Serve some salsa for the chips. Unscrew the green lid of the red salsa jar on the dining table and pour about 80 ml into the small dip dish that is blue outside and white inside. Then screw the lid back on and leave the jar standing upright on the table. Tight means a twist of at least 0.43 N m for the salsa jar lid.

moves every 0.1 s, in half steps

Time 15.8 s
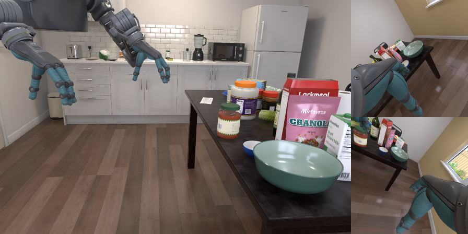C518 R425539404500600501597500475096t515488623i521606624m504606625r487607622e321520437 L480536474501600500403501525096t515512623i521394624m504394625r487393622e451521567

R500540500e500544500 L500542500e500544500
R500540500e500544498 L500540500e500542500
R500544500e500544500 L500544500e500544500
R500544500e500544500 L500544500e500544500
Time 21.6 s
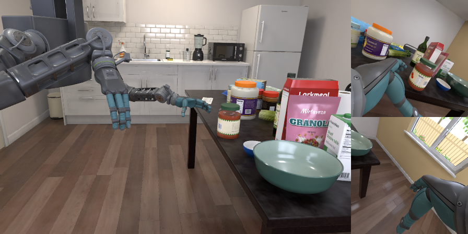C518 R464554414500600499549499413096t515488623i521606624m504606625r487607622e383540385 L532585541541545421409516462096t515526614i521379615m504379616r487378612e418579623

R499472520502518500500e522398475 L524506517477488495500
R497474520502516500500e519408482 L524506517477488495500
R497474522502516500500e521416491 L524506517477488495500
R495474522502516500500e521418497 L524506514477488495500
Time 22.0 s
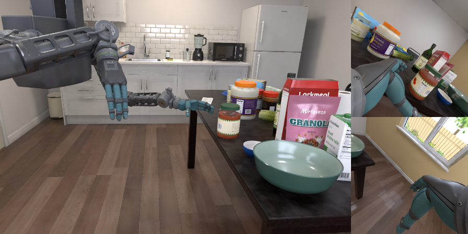C518 R463549418500600500538500407096t515488623i521606624m504606625r487607622e387521381 L537586544549530418413512452096t515526615i521379614m504379616r487378612e413584616

R495474520502518500500e518418501 L525506512475488494500e493516467
R497472518500520500500e520418505 L525508510473488494500e487526438
R514464518500524500500e536414515 L527510508467484493500
R528456516500528500500e547408525 L530514502463482493500
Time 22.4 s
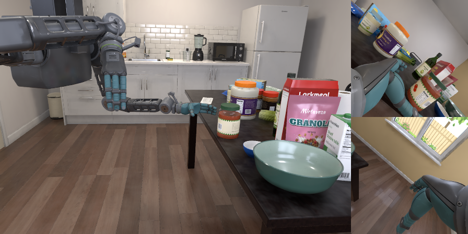C518 R464543421500600500523500403096t515488623i521606624m504606625r487607622e392504382 L543587546558510419418505442096t515526615i521379614m504379616r487378612e411589603

R535454513500528500500e548414531 L529512496471486494500
R533460513500524500500e540432530 L525508497482492496500
R519478511500514500500e524462519 L514504500
hold
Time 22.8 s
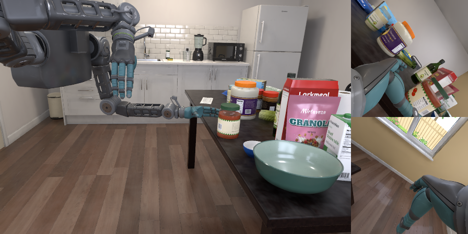C518 R469536423500600500509500400096t515488623i521606624m504606625r487607622e400491388 L547588546562500421421500438096t515526615i521379614m504379616r487378612e411592591

R500500500
hold
hold
hold
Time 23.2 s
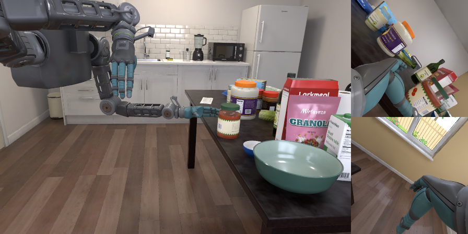C518 R469536423500600500509500400096t515488623i521606624m504606625r487607622e400490388 L547588545562500421421500438096t515526615i521379614m504379616r487378612e411592591

L510502485t500498501i500505503m500505503r500505504
L524502471t500496503
L541502451i500502502m500502501r500504503
L551502440t500491504i500503501m500501500
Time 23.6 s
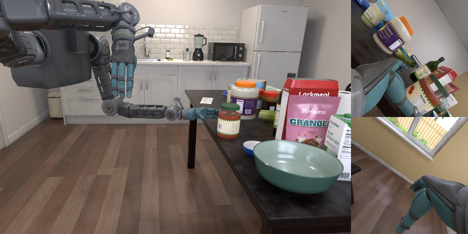C518 R469536423500600500509500400096t515488623i521606624m504606625r487607622e400491388 L553589539562500421421500438096t515523617i521383617m504383618r488383616e416592586

L556502431t500501500i500501501m500500501
L556502431t500496502i500503502m500502501
L549502440t501484505i500511504m500507502
L539500451t500501500i500499500m500501500
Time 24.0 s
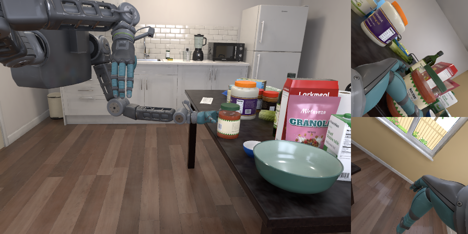C518 R469536423500600500509500400096t515488623i521606624m504606625r487607622e400491388 L563589526562500421421500438096t515512621i521390620m504387620r488383616e427589573

L529500464t500506498i500497499m500498500
L522500473t500511496
hold
L503500496
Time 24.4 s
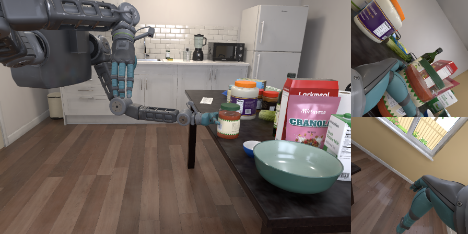C518 R469536423500600500509500400096t515488623i521606624m504606625r487607622e400491388 L567589521562500421421500438096t515522618i521385619m504384619r488383616e432586567

hold
hold
hold
Lt500495503i500505503m500505503r500506504
L500500500
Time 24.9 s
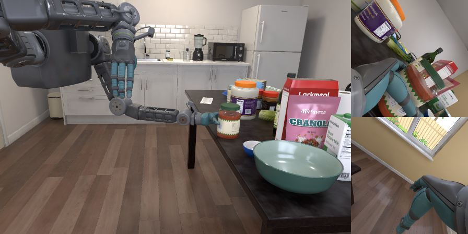C518 R469536423500600500509500400096t515488623i521606624m504606625r487607622e400491388 L567589521562500421421500438096t515520619i521387620m504386621r488385618e431586567

Lt500494503i500505503m500505503r500507503
Lt500494503i500505503m500505503r500507503
Lt500495503i500505503m500505503r500506502
Lt500496502i500506503m500505502
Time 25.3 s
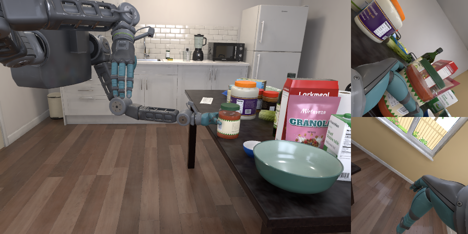C518 R469536423500600500509500400096t515488623i521606624m504606625r487607622e400491388 L567589521562500421421500438096t515514622i521392623m504392625r488394621e431586567

Lt500499500i500502501m500506501r500505500
Lm500505500r500506500
Lm500505500
Lm500505500r500506500
Li500501500m500506500r500501500
Lt500499501i500502501m500501501r500501500
Lt500481504i500511503m500504500r500503501
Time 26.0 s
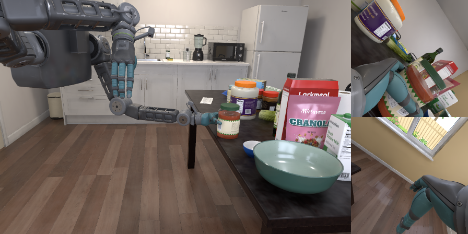C518 R469536423500600500509500400096t515488623i521606624m504606625r487607622e400491388 L567589521562500421421500438096t515516622i521393624m504400625r488400621e431586567

Lt500462505i500520505m500509501r500506501
Lt502449502i499526505m500515500r500508501
Li499525504m500515500r500509501
Lt502447501i499530503m500519499
Lr500509501
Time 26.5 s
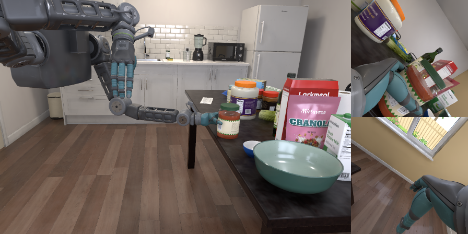C518 R469537423500600500509500400096t515488623i521606624m504606625r487607622e400491388 L566589521562500421421500438094t515510623i521400626m504402626r488402622e431586567

Li500526502
hold
hold
hold
hold
hold
hold
Lt500449500i499524503m500519499
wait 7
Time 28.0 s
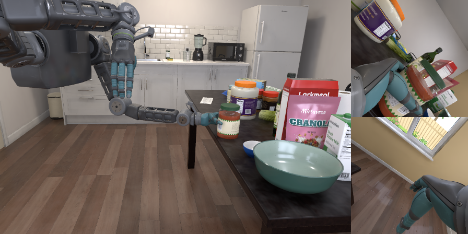C518 R469536423500600500509500400096t515488623i521606624m504606625r487607622e400491388 L566589520562500421421500438094t515509624i520400626m504402626r487402622e431586566

L504484503e514500546
L502468500500502502500e527498583
L493444493500508500500e541490625
Re498490502 L478424481498514498500e550480648
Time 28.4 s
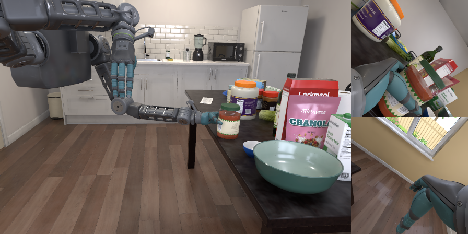C518 R469537423500600500509500400096t515488623i521606624m504606625r487607622e400491388 L566588520560503420420499440093t513509624i520400626m503401626r487401622e434586574

L454418457495524495500e547472642
Re497484504 L436440437496532499500t507450501i500524503r502511501e530472601
R500502498 L426468423498532502500e513484554
Re495484503 L421474416498528500500e506490531
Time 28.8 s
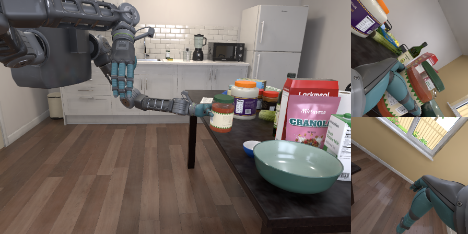C518 R469537423500600500509500400096t515488623i521606624m504606625r487607622e399488388 L554575508544500410410500456093t512509624i520400626m503401626r487401621e440582595

L423484418498526500500e500496516
Re497482504 L424486421498524500500e499498506
L422488420498522500500t507450501e496502497
Re497484504 L421492418498520500500e495504491
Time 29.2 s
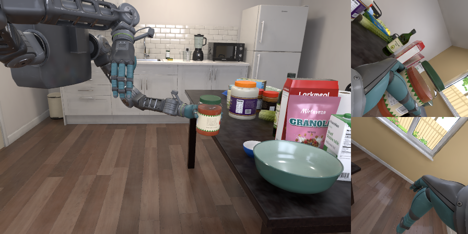C518 R469537423500600500509500400096t515488623i521606624m504606625r487607622e399485389 L537573492529499404404499471093t512509624i520400626m503401626r487401621e439582597

R500500500 L421494418498520500500e496506485
Re497484506 L421494418500518500500e495506479
R502502500 L421496418500518500500e493508475
Re497482506 L419496418500516500500e492508469
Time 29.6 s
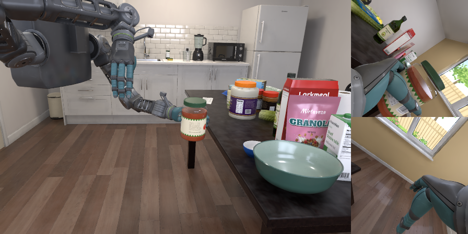C518 R469537424500600500509500400096t515488623i521606624m504606625r487607622e398483390 L520573475517499401401499483093t514509624i520400626m503401626r487401621e438583592

L421498418498516500500e491510464
Re495482505 L421496418498516500500e489510460
L421500418500514500500i500523503r501511501e486510456
L419500418500514500500e484510453
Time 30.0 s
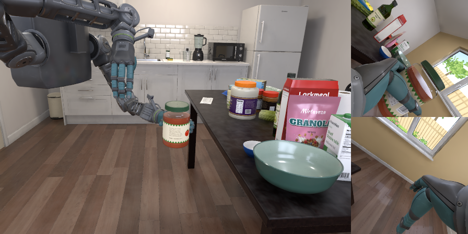C518 R469537423500600500509500400096t515488623i521606624m504606625r487607622e398480391 L504573459506498400400499494093t514509624i520400626m503401626r487401621e435585584

L419500416500512500500e481510449
L419498416500512500500e479508447
L419496418498512500500e476506444
L419498418498512500500e472504442
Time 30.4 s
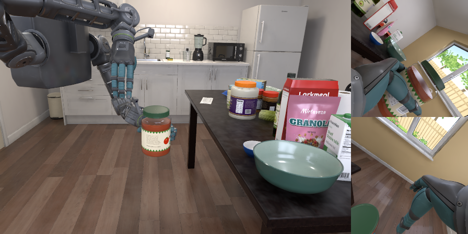C518 R469537423500600500509500400096t515488623i521606624m504606625r487607622e398480391 L487573442498498400400499502093t514509624i520400626m503401626r486401621e430587573

L419500418500510500500e468504439
L422500420500508500500e482496443
L435498432e498492455
L454496451500502500500e508490469
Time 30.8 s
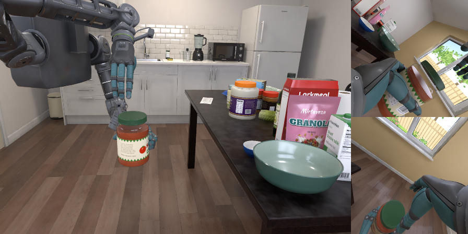C518 R469537423500600500509500400096t515488623i521606624m504606625r487607622e398480391 L471574427492497400400499508093t514509624i520400626m503401626r486401621e426587562

L477498475e508494485
R500500500 L491498491
hold
hold
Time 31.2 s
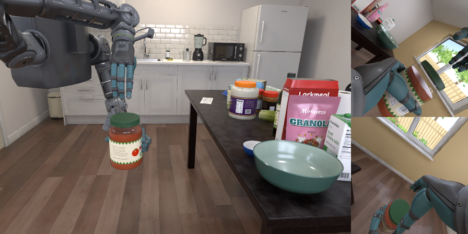C518 R469537424500600500509500400096t515488623i521606624m504606625r487607622e398480391 L468574423492498400400499508093t514509624i520400626m503401626r486401621e426586560

Lt506451501i499522503m502520499
hold
R500504498
R498526498 L502498498498500500500
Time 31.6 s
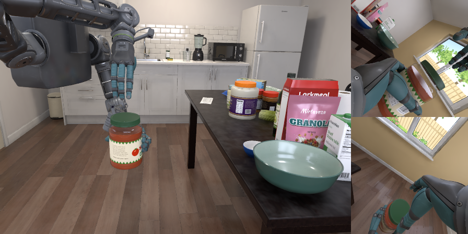C518 R469537423500600500509500400096t515488623i521606624m504606625r487607622e398480391 L468574423492498400400499508093t515509624i519400626m503401626r486402621e427586560

R495552495 L502498498496500499500e498500498
R491568495 L501498496494500499500e499500496
R493566495 L501498496492500499500e499498496
R495560495 Lt504451501e504498499
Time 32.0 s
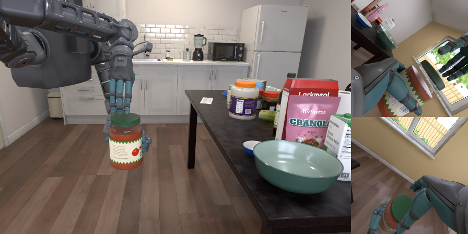C518 R468549423500600500509500400096t515488623i521606624m504606625r487607622e398485389 L468574423492494400400500508093t515509624i519400626m503401626r486402622e426586559

R497550495
R498538498
R500526498 L500496498
Lt503452501r502511502
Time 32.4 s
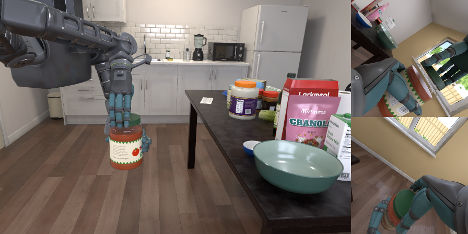C518 R467558422500600500509500400096t515488623i521606624m504606625r487607622e399488388 L468574423492493401400500508093t515509624i519400626m503401626r486402622e426586559

R502504500
hold
hold
Lr502510501
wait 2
R502498498 L502496498
hold
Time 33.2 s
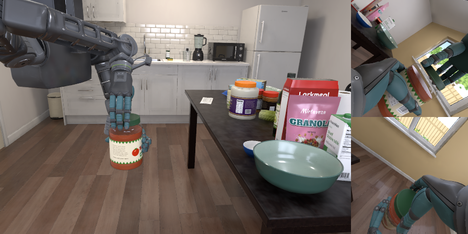C518 R467558422500600500509500400096t515488623i521606624m504606625r487607622e400488388 L468574423492493401400500508093t514509624i519400626m503401626r486401622e427586559

hold
hold
Rt500505501i500495501m500495500r500495500 L500496498
R500500498
Ri500493501m500495500r500495500
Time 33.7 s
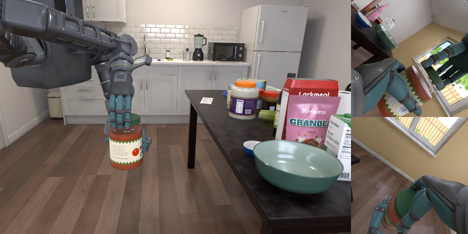C518 R467558422500600500509500400094t515492624i521601625m504602625r488602622e400488388 L468574423492493401400500508093t514509624i519400626m503401626r486401622e427586559

Rt500506500i500494500m500495500r500495500
Rt500506500i500495500m500495500r500495500
Rt500506500i500496500m500495500r500495500
Rt500506500i500495500m500495500r500495500 Li500521502r501510501
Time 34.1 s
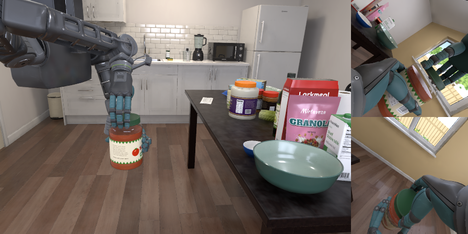C518 R467558422500600500509500400083t515498624i521595625m504596625r488596622e400488388 L468574423492493401400500508093t514509624i519400626m503401626r486401622e427586559

Rt500501500i500499500m500495500r500495500
Rm500495500r500495500
Rt500512501i500495501m500498500r500496500
Rt501532499i499484501m500494500r500497500
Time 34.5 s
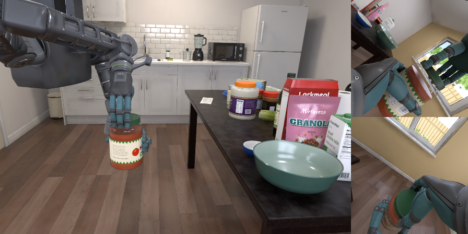C518 R467558422500600500509500400081t515499624i521594625m504594625r488590622e400488388 L468574423492493401400500508093t514509624i519401625m503401626r486401622e427586559

Rt502548494i499475500m500488500
Rt503550492i499472499m500485499
Rt502549491i499471498m500484498r500493500
hold
Rm501484499
Rr501493500
hold
R500498498500492500500 L502496498500502500500e512496504
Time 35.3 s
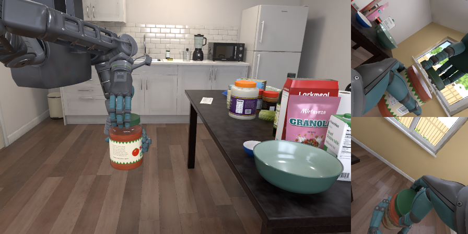C518 R467558422500600500509500400078t516501624i521593625m504594625r487589622e400488388 L468574423492493401400500508093t514509624i519401625m503401626r486401622e427586559

R500498500500480500500 Le522494505
R502498500498462500500 L502498498500504500500e527492508
R500498502498444500500t497549491i500470499r501496500 L500498500500508502500t503453501i500520503m503521499r502511501e531490510
R500498502500424500500t492549491r501501500 L500498498500514500500e529490510
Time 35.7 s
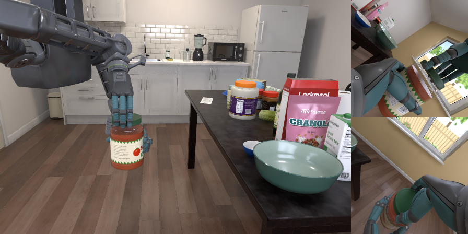C518 R467558422500600500531500405077t525502624i519594625m502593625r487586622e394489386 L468574423491494401400500509093t514508624i519400625m503401626r486401622e431585560

R499498504500404500500t488549491r501503500 L500496498498516500500
R497498504500392500500t488548490i501469498r501501500 L503496496498518500500
R494498501500390500500r502493500 L502496498500516500500e515494506
R494500499500394500500 L504498499500516500500
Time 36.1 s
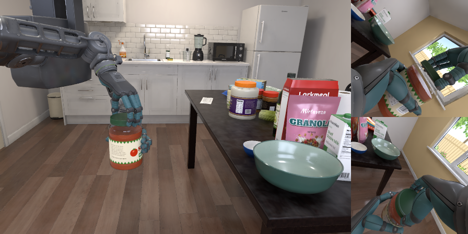C518 R466558423499600500584501446078t511502624i522594625m504596625r487591622e374499380 L468574422481493402402500519093t513509624i520400625m503401626r487401622e434584561

R496500499500400500500t503547491i499470498m501482498r501492500 L504498499500514500500
R496500499500404500500 L506498499500512500500
R496498497500408500500 L506496497500512500500
R494498497500410500500t505548491 L505496497500512502500
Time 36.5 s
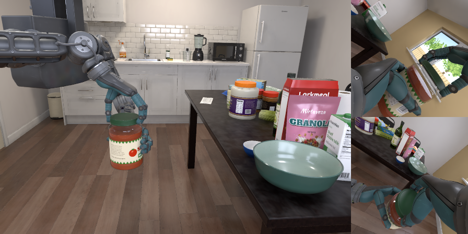C518 R466558424500600500599500510078t511502624i523594625m505595625r488591622e361508379 L468574422472493404404500528093t513509624i520400625m504401626r487401622e437582562

R494500497500412500500 L503498496500512502500t505454501m501522499r501512502
R496500497500412502500 L505498497500510500500
R498500498500410502500t506548491i498471498 L505498497500510500500
R499498496500404500500 L505496497500512502500t507453501i499519502r501510501
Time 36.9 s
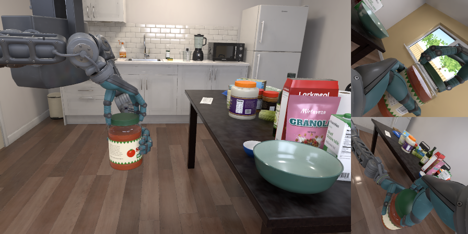C518 R465558423499600500576501565078t512502624i522593625m505595625r488590622e363507379 L468574422465493407406501535093t512509624i520401626m503401626r487401622e440581562

R497500495500400500500 L505496497500514502500
R496500497500396500500 L506496497500514500500
R498500498500392500500t505549491i498471499m500484499 L506496497500512500500
R501500496500390500500e597472516 L506496497500512502500
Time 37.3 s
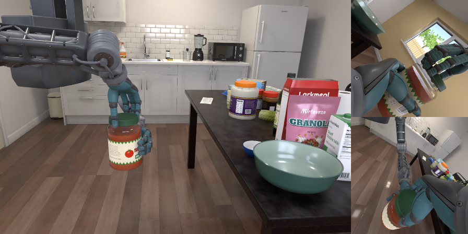C518 R464558422500600500515500599078t514501624i522593625m504595625r487590622e378503380 L468574422456493410410501544093t512510623i520401626m503402626r487401622e442579562

R501500496498392502500 L505496497502514502500t509453502e530480500
R501500496498392502500 L506496497502514502500e535476499
R503500496500392502500 L506494497500514502500e533476499
R503502496500392502500e582484534 L506496497500512502500
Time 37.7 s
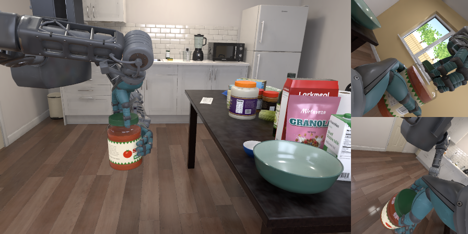C518 R465557421500600501444500583078t516501624i521593625m503594625r487589622e397498385 L467574422448494415415501552093t513510623i520402626m503402626r487401622e447576562

R503500496498396502500e570480534 L505496495500512502500e529478496
R503500496498408500500 L506494497500510502500
R503500496498424500500 L508494497500510502500
R500502498498442500500e524490515 L506496497502508502500
